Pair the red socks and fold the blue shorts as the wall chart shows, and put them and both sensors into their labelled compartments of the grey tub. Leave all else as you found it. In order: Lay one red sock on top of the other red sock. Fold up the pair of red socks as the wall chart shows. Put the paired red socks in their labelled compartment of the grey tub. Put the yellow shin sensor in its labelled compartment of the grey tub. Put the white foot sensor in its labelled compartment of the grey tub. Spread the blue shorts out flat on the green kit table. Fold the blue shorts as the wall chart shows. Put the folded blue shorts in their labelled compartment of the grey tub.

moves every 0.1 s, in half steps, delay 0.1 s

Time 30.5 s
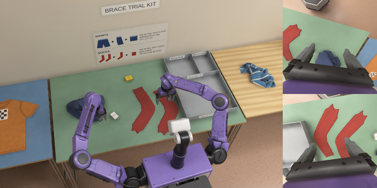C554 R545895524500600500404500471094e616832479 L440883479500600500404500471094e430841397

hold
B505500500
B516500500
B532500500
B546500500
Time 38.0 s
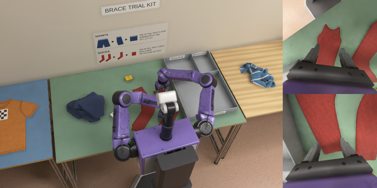C554 R545939574500600500409500459066e609852530 L547937507500600500410500544066e480836486

R499514498 L500528500
hold
R500502500
hold
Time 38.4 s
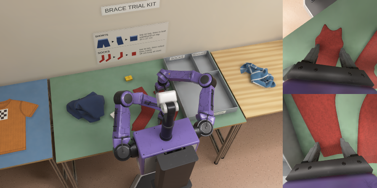C554 R545942574500600500409500459066e608853531 L547942507500600500410500544066e481839489

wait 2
R500502500 L500502500
R500506500 L500504500
R500508500 L499506498
R500508500 L499506498
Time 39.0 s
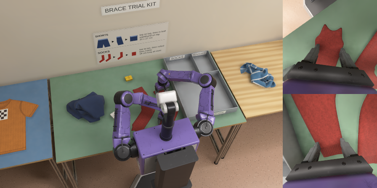C554 R545943574500600500409500459066e608853531 L547943507500600500410500544066e481839489

R500508500 L499506498
R500508500 L500508500
hold
R500506500
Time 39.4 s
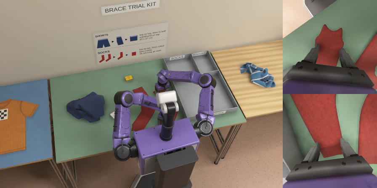C554 R545943574500600501409500459066e608854531 L547943507500600500410500544066e482839489

hold
hold
R500506500498500501490 L500506500498500501490
R500506500498500501490 L500506500500500500490
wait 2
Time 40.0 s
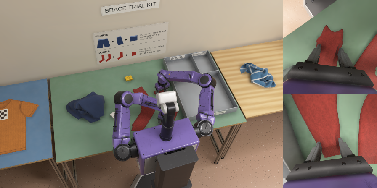C554 R545943574500600500409500459056e608854531 L547943507500600500410500544056e481840489

R500506500500500500493 L498504501498500501493
hold
hold
hold
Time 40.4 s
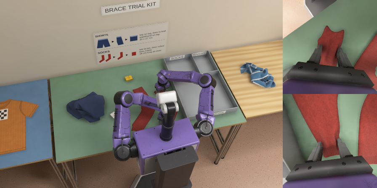C554 R545943574500600500409500460049e608854531 L547943507500600500410500544049e481840489

R500508500498500501492 L498506501501500502492
R500506500
L500504500
hold
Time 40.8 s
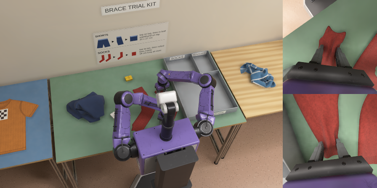C554 R545943574500600500409500459042e608854531 L547943507500600500410500544041e482839489

R500508500500500500493 L498504501500500500493
L498506501
R500506500
hold
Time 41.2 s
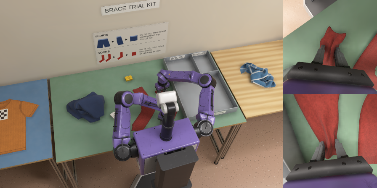C554 R545943574500600500409500460035e608854531 L547943507500600500410500544035e482839489

R500506500500500500492 L498504501498500501492
hold
R500508500
L498506501
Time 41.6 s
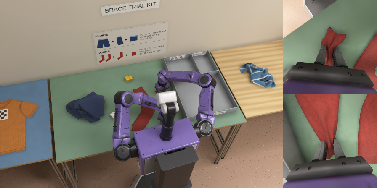C554 R545943574500600501409500460027e608854531 L547943507500600500410500544027e481839489

R500506500498498501492 L498506501500500500493
hold
hold
hold
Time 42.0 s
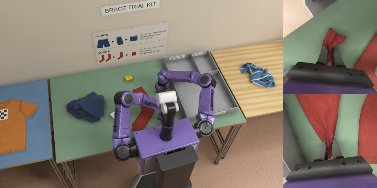C554 R545943574500600500409500459019e608854531 L547943507500600500410500543020e481839489

R500508500500500500493 L500504500501500502492
hold
hold
R500506500 L498506501
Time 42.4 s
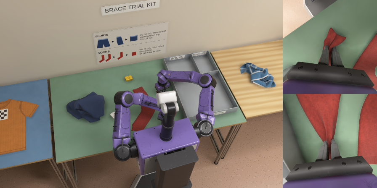C554 R545943574500600500409500459013e608854531 L547943507500600500410500543013e482839489

R500506500500500500495 L498506501500500500495
hold
hold
L500504500
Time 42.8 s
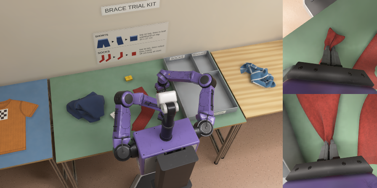C554 R545943574500600501409500459007e608854531 L547943507500600501410500543006e482839489

hold
hold
hold
hold
L500506500
hold
hold
L500504500
hold
hold
hold
L500506500
hold
hold
L500504500
R501508502
hold
R501506502
hold
L500506500
hold
hold
hold
L500504500
R500508500
hold
R500506500
L500506500
hold
hold
hold
L500504500
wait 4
L500506500
hold
hold
L500504500
R501508502
hold
R501506502
L501506502
hold
hold
hold
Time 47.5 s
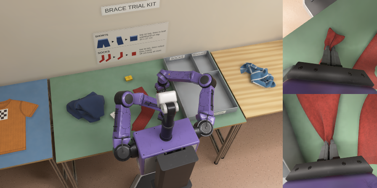C554 R545943574500600501409500459007e608854531 L547943507500600501410500543006e482839488

L500504500
hold
R500508500
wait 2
R501506502
R501502502 L498500501
R500494500 L498492501
R500484500 L498482501
R498470501 L498468501
R496458500500500500495 L497458499
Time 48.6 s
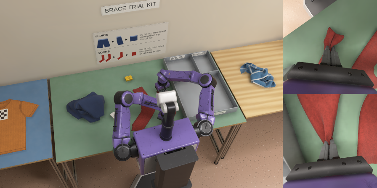C554 R545942574500600500409500459007e608853531 L547942507500600500410500543006e482838488

R494450499 L494452499
R493450500 L493452500
R493458500 L491458501e476488489
R491466501 L491466501
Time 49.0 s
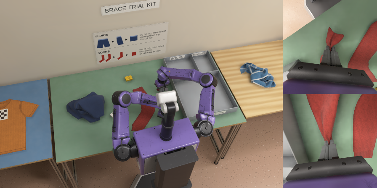C554 R544935574500600500409500459005e609850530 L546934507500600500410500543006e479835486

R486476500 L487476501498502501500
R479484501500502500500 L478484502
R469490503 L466490502
R460492504500504500500 L454492502499502498500
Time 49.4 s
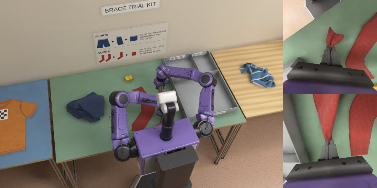C554 R542931574500600500409500459005e608849529 L544930507500600500410500544006e475834484

R451494505500504500500 L443494503
R444494504500504500500 L434494503500504500500
R437496504498504501500 L428496505500504500500e436500484
R435496505498506501500 L423496505498506501500e432502481
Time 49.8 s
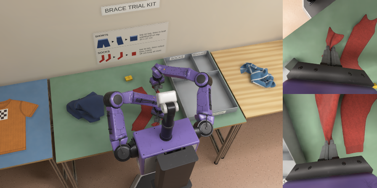C554 R534930575500600500408500461005e601849530 L534929508500600500411501545006e468832482

R433496506 L423496505498506501500e429506481
R433496506500506500500 L423498505
R437496504 L428498505500504500500
R444498504501504502500 L435498505500504500500
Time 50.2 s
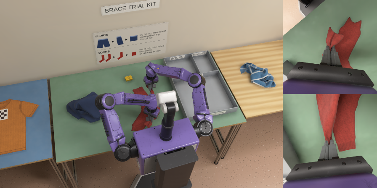C554 R523929576500600499407500464005e591851531 L522929509500600499412501548006e457833479

R453498504501504502500 L444498504500504500500
R462500503 L455498504
R475500501 L471500502
R487500501500502500500
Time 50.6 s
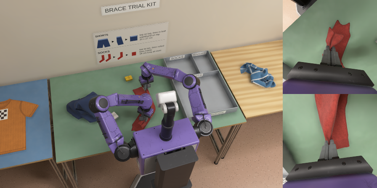C554 R515929577500600499406500465005e583854531 L513928510501600499413501550006e449833475

hold
hold
hold
hold
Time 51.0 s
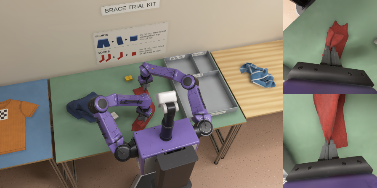C554 R514929577500600499406500466005e582854531 L512928510500600499413501550006e447833474

R494506499 L493506500
R488512500 L487512498
R481520500 L480520498e482514502
R477524500 L476526499
R474528500 L474530500
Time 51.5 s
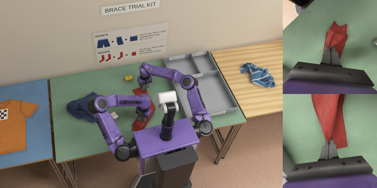C554 R513930577500600499406500466005e580856531 L510930510500600499413501550006e446834474

R476530499 L476530499
R481528500 L480528498
R483528499 L485528498
R487526501 L487528498
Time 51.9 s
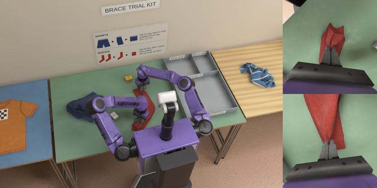C554 R509935577500600499406500466005e576859531 L506935509500600499413501550006e443837475

R488528500 L487528498
R488528500 L488526500
R491524501 L491524501
R493520500 L493520500
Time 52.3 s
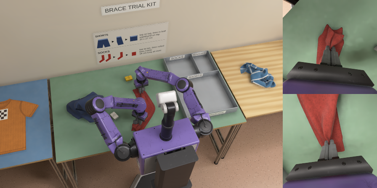C554 R507939577500600499406500466005e574863531 L504939509501600499413501550006e443838475

R496514500 L496514500
hold
R498504501500500500510
R500502500500500500504
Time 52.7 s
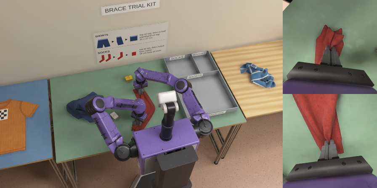C554 R506942577500600499406500466005e572865531 L503942509500600499413501550006e443839476

R500502500500500500515 L498500501500502500517
hold
hold
L500500500
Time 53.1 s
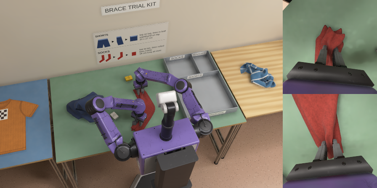C554 R506942577500600499406500466023e572865531 L503942509500600499414501550023e443839476

R500500500500500500520 L502500499500500500520
hold
R500500500500500500516 L500500500500500500516
L500500500
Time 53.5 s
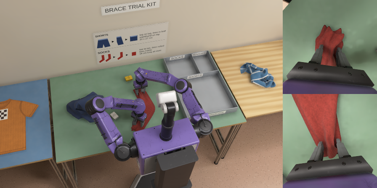C554 R506942577500600499406500466043e572865531 L503942509501600499414501550043e443839476

R499498498500500500507 L500500500500500500507
hold
hold
R500500500
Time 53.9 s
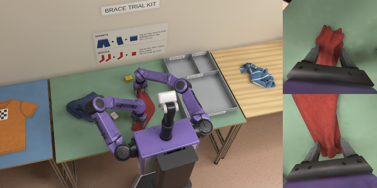C554 R506942577500600499406500466066e572865531 L503942509501600499414501550066e443839476

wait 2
R502492499 L500490500500498500500e495500496
R502482499500500500504 L500480500e494494490
R504468500 L499466498501496502500e492488484
R504460500502502499505 L499458498501494502500
R506454499 L499454498501492502500
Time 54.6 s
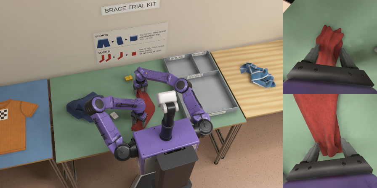C554 R506940577500600499406500466070e573863531 L503940509500600499413501550066e442839475

R506454499502504499500 L499456498500490500500
R507456500 L499462498500490500500
R509460499500504500504 L499470498500490500500
R513464499500504500500 L499480498500488500500
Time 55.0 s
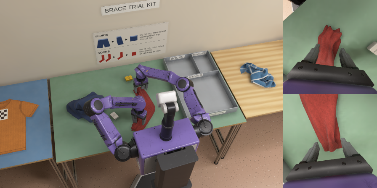C554 R507933577500600500405500468072e574859530 L503933509500600500411500545066e441835471

R517468497500506500500 L499490498500486500500
R523472495500508500500e524470497 L499496498500482500500
R532472494500510500504 L500500496500478500500
R542474492500512500500 L499500494500472500500e506490494
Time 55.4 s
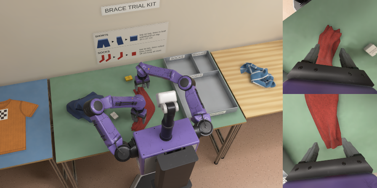C554 R509927576500600501404500471076e577855530 L503930509500600500408500538066e442833470

R551474492500516500500 L499500494500468500500
R560474491500518500500 L497500492500466500500
R566474489500520500503 L497500492500464500500
R574474490497520499500 L496500490500460500500
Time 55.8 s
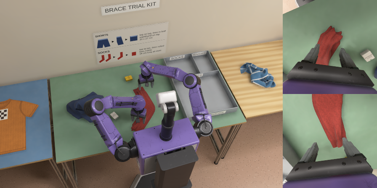C554 R517923575500600501402500478080e585850529 L502930508500600500403500523066e443831468

R580476488497522499500 L496500490501458502500e511482488
R584476488499524498500 L495500492500454500500
R588478486500526500504 L496500490500454500500
R592478485500526500500 L496500490500452500500
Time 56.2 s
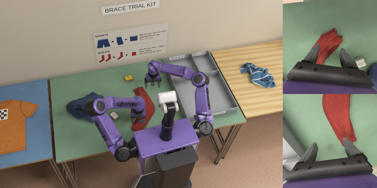C554 R529919573500600500400500490083e597845528 L502930507500600500400500500066e445828467

R594478484500526500500 L496500490500452500497
R596478485499526498500e580476469 L496498490500450500500
R596480485499528498503 L496498490500450500500
R596480485499528498500 L495500489500450500500e519480486
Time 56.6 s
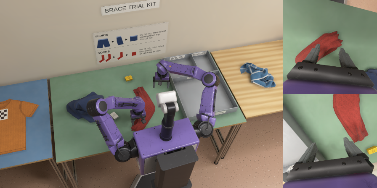C554 R544916571500600501400500505087e612841524 L501930505500600500404500472063e448825464

R595482483500528500500 L495500489500452500500e518482487
R594482484500526500500 L495500489500452500500e518482487
R592484485499526498500 L496500490500454500500e519482486
R590486486499524498500 L496500490500454500500e521482485
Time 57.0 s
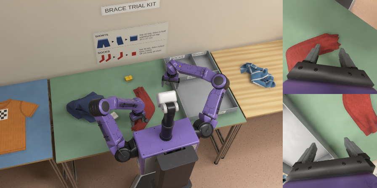C554 R560912568500600501402500521090e625839518 L500930503500600500415500447063e451821462

R586488487499524498503 L495500492500456500497e522484486
R581488487499522498500 L496500490500460500500e520484487
R577490487499522498500 L497500492500462500500e519486488
R569492490500520500500 L497500492500466500500
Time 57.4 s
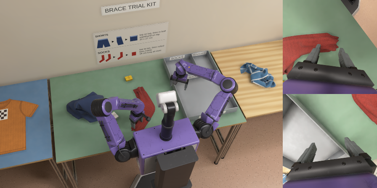C554 R574910566500600501406500534093e636840511 L500930502500600500431500428060e455818460

R563494491500518500500 L497500495500468500500
R554494492500516500500 L497500495500474500500
R545496493499512498500 L497498495500478500500
R529496494499508498500 L498500497500486500500
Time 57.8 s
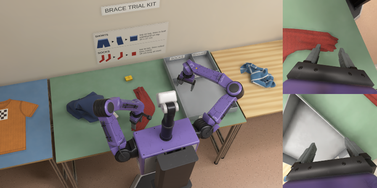C554 R585909565500600501410499544093e644842506 L499930501500600500446500416060e458817458

hold
R504500500
hold
hold
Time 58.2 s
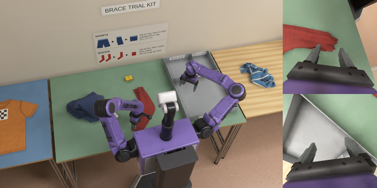C554 R588909564500600500412500547093e646843504 L499930500500600500451500413060e459816457

hold
L501504497
L502510496502500499500
L502518496503500498500
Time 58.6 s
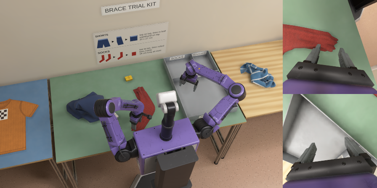C554 R588909564500600500412500547093e646843504 L499930500500600500451500413060e459816457

L504522495505500497500
L504526495505500497500
L504530495505500497500
L504532495505500497500
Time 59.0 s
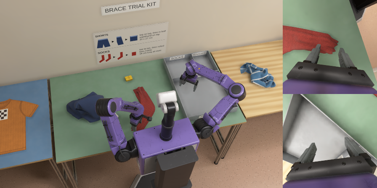C554 R588909564500600500412500547093e646843504 L500934500501600503451503413060e460816458

L504532495505500497500e517504516
L504530495505500497500e518504514
L504526495505500497503e518502514
L502522496505500497500e519500512
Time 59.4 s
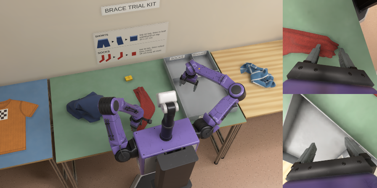C554 R588909564500600500412500547093e646843504 L501939499503600505451506413061e463816461

L502518496e517500508
Le512500504
hold
hold
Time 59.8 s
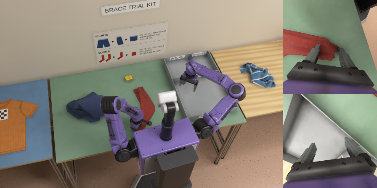C554 R588909564500600500412500547093e646843504 L501942498504600507451508413063e466817463

L500500500501500502497
L500500500501500502508
hold
hold
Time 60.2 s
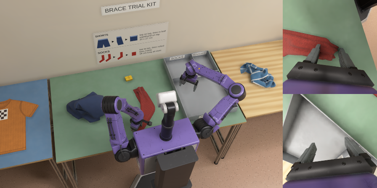C554 R588909564500600500412500547093e646843504 L501942498504600508451508413061e467816463

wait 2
L498502501
hold
L500504500
L500504500
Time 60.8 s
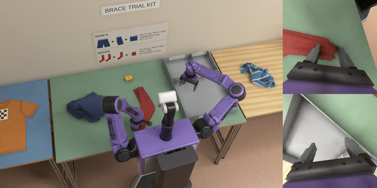C554 R588909564500600500412500547093e646843504 L501942499504600508451508413061e468816463

L500506500
hold
L500506500
hold
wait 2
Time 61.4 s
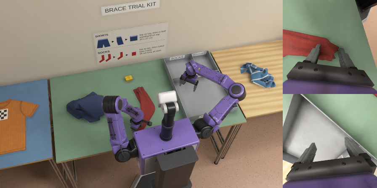C554 R589909564500600500412500547093e646843504 L501943499503600507451508413061e468817463

L501504502502500499500
L502504503
L503504505503500498492
L505502508503500498490
L505502508503500498495
L504502510
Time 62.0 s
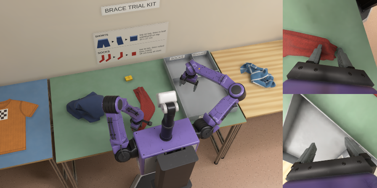C554 R588909564500600500412500547093e646843504 L501943499504600508451509413051e468817463

L505502508503500498494
L505504508503500498500
L504502507503500498494
L504502507503500498500
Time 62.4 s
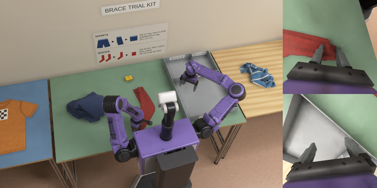C554 R588909564500600500412500547093e646843504 L502943500505599509451511413042e469817464

L504502507505500497494
L504502510505500497500
L504502510505500497495
L505502508505500497500
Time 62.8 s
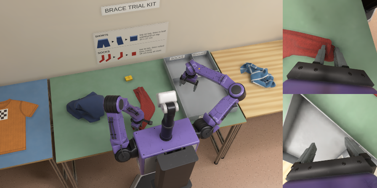C554 R588909564500600500412500547093e646843504 L503943502506599511451513414031e470817464

L504502507507500496493
L504502507508500495500
L504502507508500495495
L504502510511500495500
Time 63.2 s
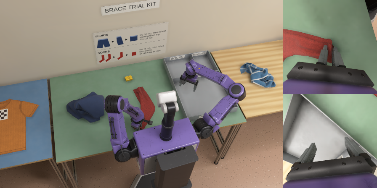C554 R588909564500600500412500547093e646843504 L503943503508599515451517414019e471816463

L503500508511500495493
L501502506508500495493
L502502503
hold
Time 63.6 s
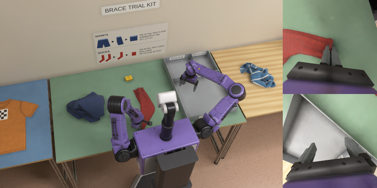C554 R588909564500600500412500547093e646843504 L504943504511597520452523415007e475815462

L500502500
hold
hold
L500504500
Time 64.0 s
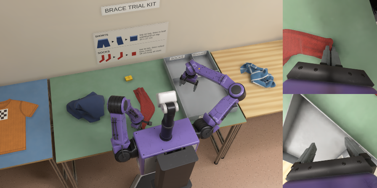C554 R588909564500600500412500547093e646843504 L504943504512597521452524416007e475815462

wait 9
L500502500
hold
L500504500
hold
hold
hold
hold
hold
hold
hold
hold
L500502500
hold
L500504500
hold
hold
hold
hold
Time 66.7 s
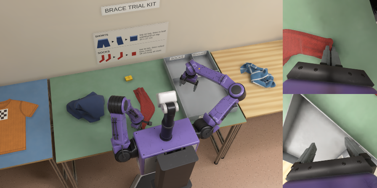C554 R588909564500600500412500547093e646843504 L504943504512597521452524416007e475815462

hold
hold
hold
L500502500
hold
L500504500
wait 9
L500502500
hold
L500504500
hold
hold
hold
L500500500
L501496502
L502490503497498502500
L503484505495498503500
